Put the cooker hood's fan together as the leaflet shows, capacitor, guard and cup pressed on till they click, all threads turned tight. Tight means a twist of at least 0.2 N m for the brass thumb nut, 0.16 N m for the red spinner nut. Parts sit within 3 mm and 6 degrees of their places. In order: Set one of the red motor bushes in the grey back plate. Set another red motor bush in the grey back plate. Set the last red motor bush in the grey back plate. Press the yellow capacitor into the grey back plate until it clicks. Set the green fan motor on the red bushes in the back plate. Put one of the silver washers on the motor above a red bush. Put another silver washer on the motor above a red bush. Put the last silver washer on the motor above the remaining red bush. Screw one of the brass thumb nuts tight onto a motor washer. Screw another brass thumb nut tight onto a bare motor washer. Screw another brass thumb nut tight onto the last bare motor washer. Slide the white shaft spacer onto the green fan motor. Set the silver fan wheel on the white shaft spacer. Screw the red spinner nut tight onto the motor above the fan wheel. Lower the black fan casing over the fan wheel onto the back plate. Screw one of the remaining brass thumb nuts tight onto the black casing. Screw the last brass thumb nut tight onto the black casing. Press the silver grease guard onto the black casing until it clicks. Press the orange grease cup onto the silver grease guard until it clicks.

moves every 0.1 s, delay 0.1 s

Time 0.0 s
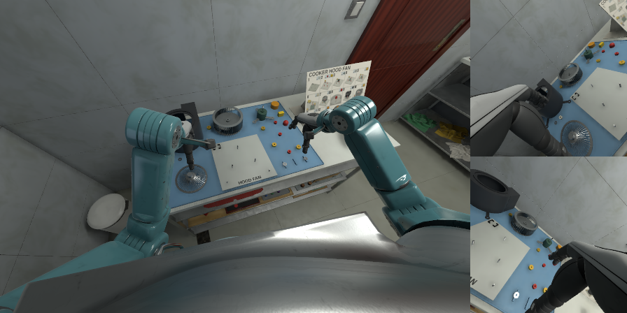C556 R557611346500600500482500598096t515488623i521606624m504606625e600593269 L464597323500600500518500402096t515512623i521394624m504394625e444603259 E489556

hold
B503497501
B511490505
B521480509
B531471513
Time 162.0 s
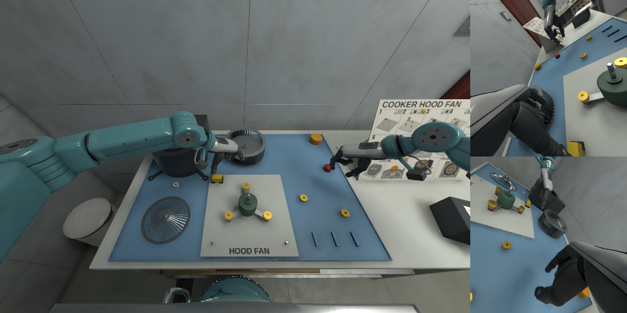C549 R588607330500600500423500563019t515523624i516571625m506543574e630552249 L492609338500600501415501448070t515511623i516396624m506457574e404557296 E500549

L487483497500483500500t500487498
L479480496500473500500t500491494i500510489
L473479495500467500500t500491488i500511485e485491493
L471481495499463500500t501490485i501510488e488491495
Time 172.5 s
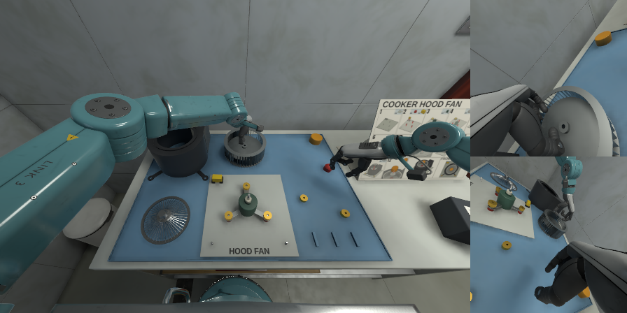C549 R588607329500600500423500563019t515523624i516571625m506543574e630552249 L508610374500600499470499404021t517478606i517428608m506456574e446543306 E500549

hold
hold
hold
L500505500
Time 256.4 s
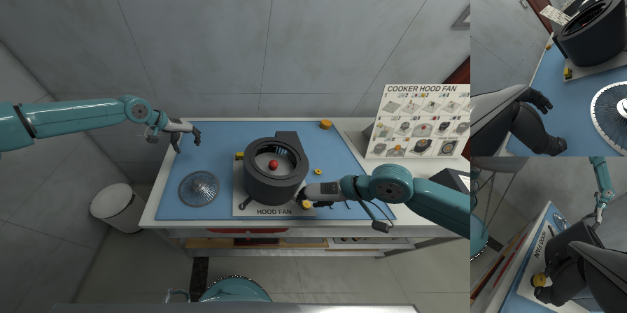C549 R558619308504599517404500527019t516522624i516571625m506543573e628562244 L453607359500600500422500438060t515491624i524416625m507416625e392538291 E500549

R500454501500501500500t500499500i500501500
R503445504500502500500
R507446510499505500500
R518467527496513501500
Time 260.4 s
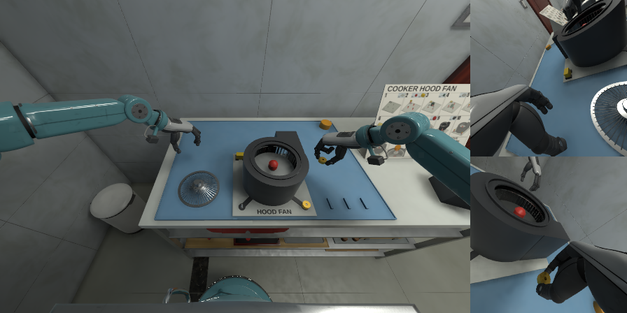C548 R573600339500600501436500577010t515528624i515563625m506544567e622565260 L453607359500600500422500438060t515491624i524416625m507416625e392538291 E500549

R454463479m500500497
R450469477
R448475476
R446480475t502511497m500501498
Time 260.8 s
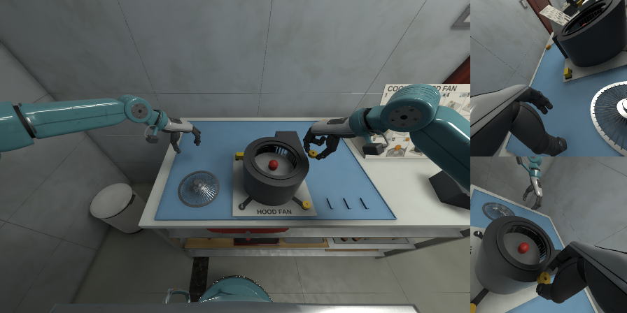C549 R552585330501600500436500577010t515528624i515563625m507544564e617564269 L453607359500600500422500438060t515491624i524416625m507416625e392538291 E500549

R444487474
R444495474
R444505474
R446515475
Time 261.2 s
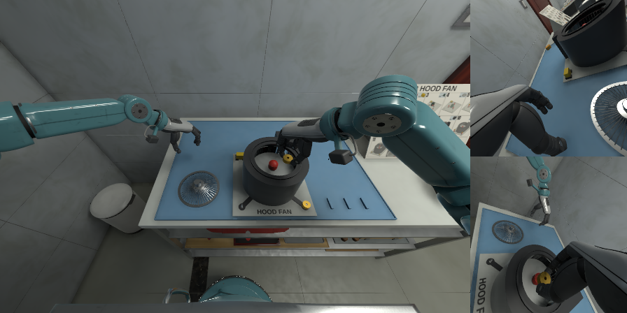C549 R528581319500600500436500577011t515529624i515563625m507545562e603568283 L453607359500600500422500438060t515491624i524416625m507416625e392538291 E500549

R452528477
R459540480
R469550485
R479555490
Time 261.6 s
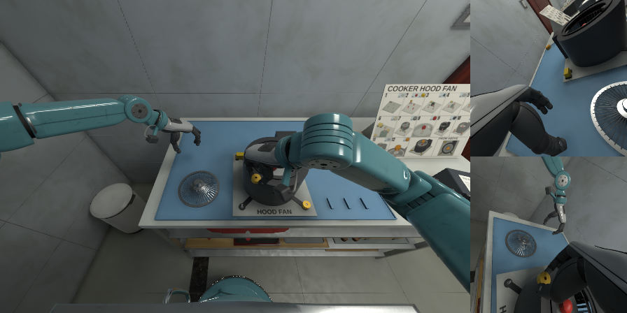C549 R509594310500600500436500577011t515529624i515563625m507545562e589579285 L453607359500600500422500438060t515491624i524416625m507416625e392538291 E500549

R489553494
R496545497
R500532500
R500519500
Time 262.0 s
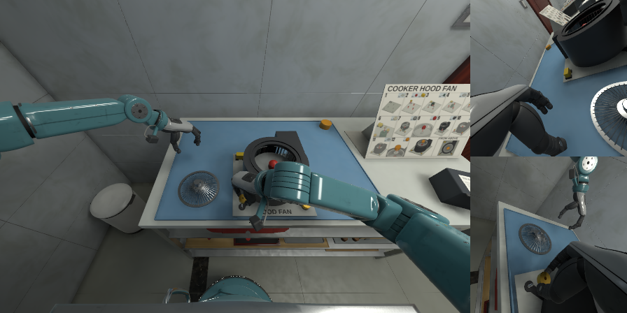C549 R504614307500600500436500577011t515529624i515563625m507545562e589587279 L453607359500600500422500438060t515491624i524416625m507416625e392538291 E500549

R500508500
hold
hold
R500500500
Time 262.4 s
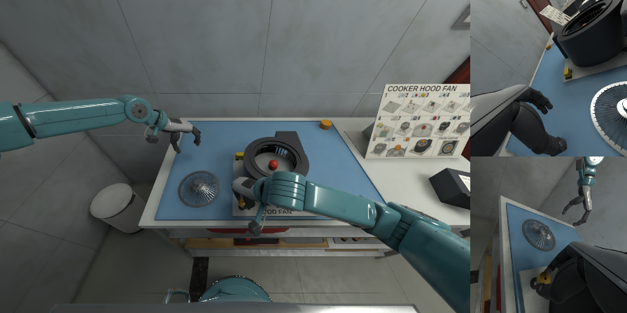C549 R504619307500600500436500577011t515529624i515563625m507545562e590589277 L453607359500600500422500438060t515491624i524416625m507416625e392538291 E500549

hold
R500502501
R500504501
R500505501
R500505500
R500506499
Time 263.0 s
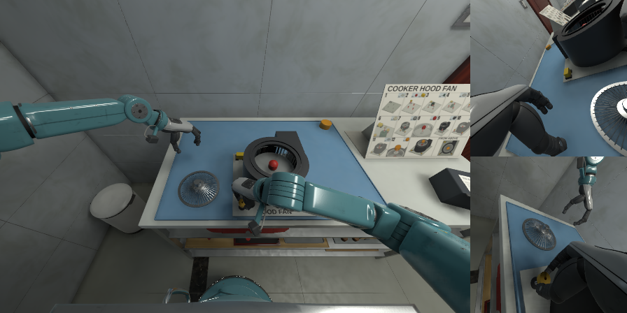C549 R504620308500600500436500577011t515529624i515563625m507545562e590589276 L453607359500600500422500438060t515491624i524416625m507416625e392538291 E500549

R500506500e501499500
R500506500
R500505500
hold
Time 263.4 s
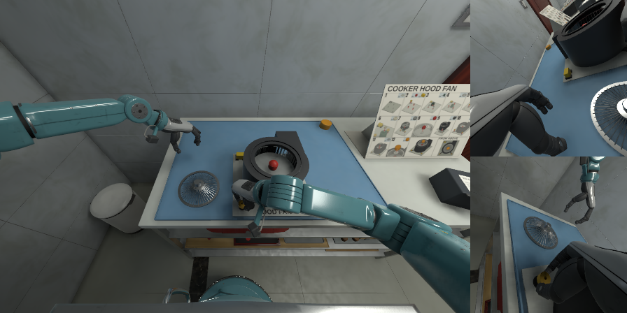C549 R504623308500600500436500577010t515529624i515564625m507545562e590589275 L453607359500600500422500438060t515491624i524416625m507416625e392538291 E500549

hold
Rt501509498i501490498
Rt501504499i501496499
Rt500499500i500500499
Ri500501500
Rt500498500i500501500
Rt500498500i500502500
Rt500498500
hold
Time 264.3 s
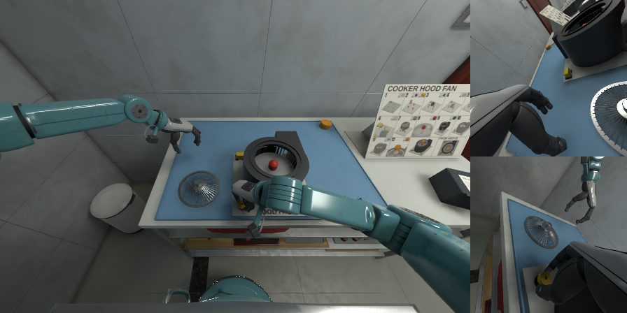C549 R504623308500600500436500577015t515526624i515568625m507545562e590589275 L453607359500600500422500438060t515491624i524416625m507416625e392538291 E500549

Rt500499500i500501500m500499504
R491501501505500495500t500498500i500501500m500499506
R480501502510500488500m500500506
R477500507510500489500i500501500m500500503
R482499513505500495500t501503500m500500502
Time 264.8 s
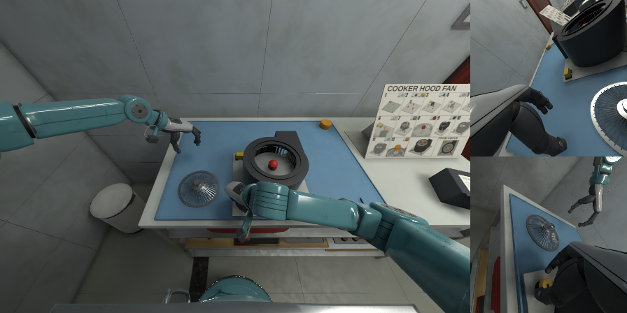C548 R499624309511599508436501577022t514519624i515569625m507544568e583591278 L453607359500600500422500438060t515491624i524416625m507416625e392538291 E500549

R493499519t500507500m500500502
R503500521t498509499m500500502
R513500516t494508499m500500502
R521501509t492504499m500500502
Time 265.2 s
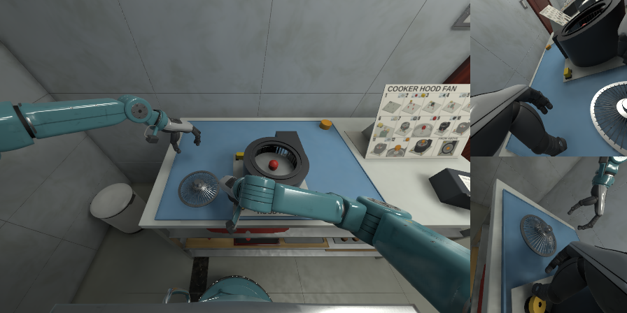C549 R498623316513599511436500577013t520529624i515570625m507544571e579590282 L453607359500600500422500438060t515491624i524416625m507416625e392538291 E500549

R521501497t492499500
R516501487t494494501
R505501482t497492502
R495502481t501491502e497503498
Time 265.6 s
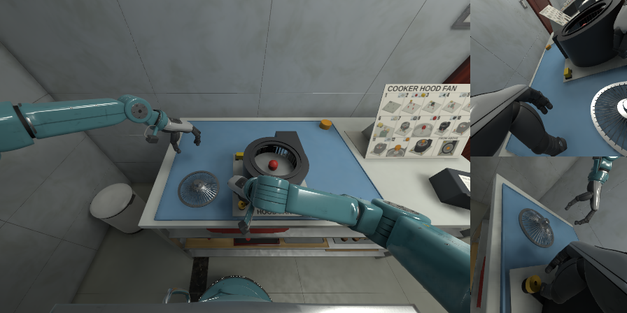C549 R504623313513599511436500577011t510531623i515570625m507544572e584589279 L453607359500600500422500438060t515491624i524416625m507416625e392538291 E500549

R487502486t504492502
R481501495t508496501
R482500505t510501500
R486500514t510508500
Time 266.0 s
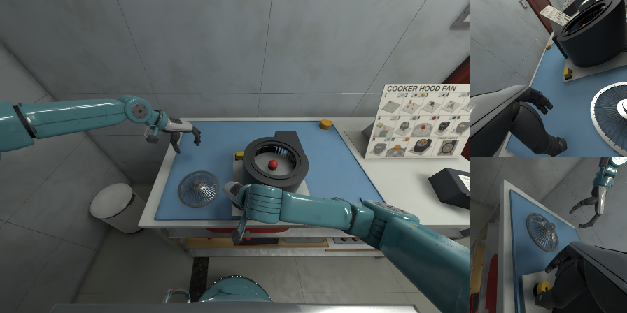C548 R498624310513599511436500577030t513512625i515570625m507544572e579591281 L453607360500600500422500438060t515491624i524416625m507416625e392538292 E500549

R496500519t506513499
R507500520t501516498
R516500514t495513498
R522501505t493507499
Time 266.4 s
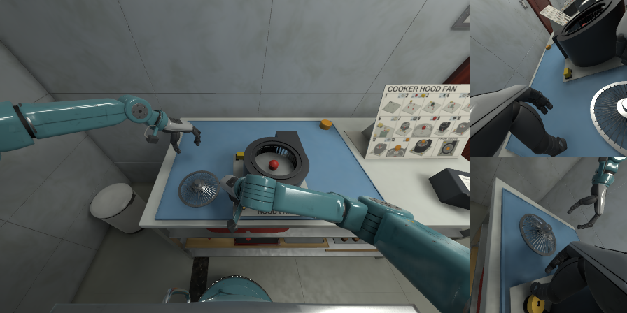C549 R499624316513599511436500577012t524530623i515570625m507544572e580589282 L453607359500600500422500438060t515491624i524416625m507416625e392538291 E500549

R520502493t491500500
R513502483t492494501
R501502480t495489503
R491502481t499486503
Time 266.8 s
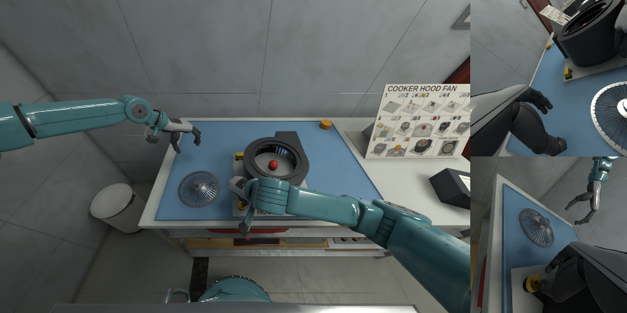C549 R503624312513598511436500577007t508535621i515570625m507544572e584590279 L453607359500600500422500438060t515491624i524416625m507416625e391538291 E500549

R483502488t505486503
R479501496t511490503
R482500508t515500502
R489500517t514509500
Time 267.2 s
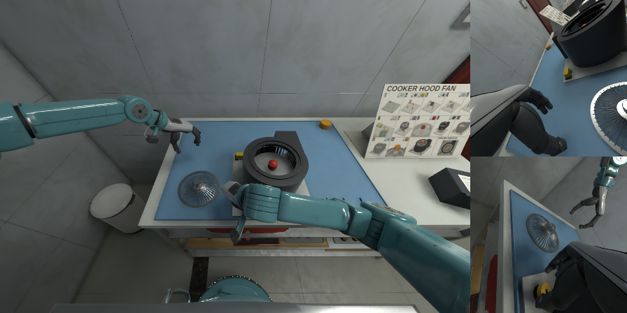C548 R497624311513599510435501576033t513509625i515570625m507544572e578592280 L453607360500600500422500438060t515491624i524416625m507416625e392538292 E500549

R501500520t508515499e501492507
R512500517t500517498
R519500509t496513499
R523501500t493506500
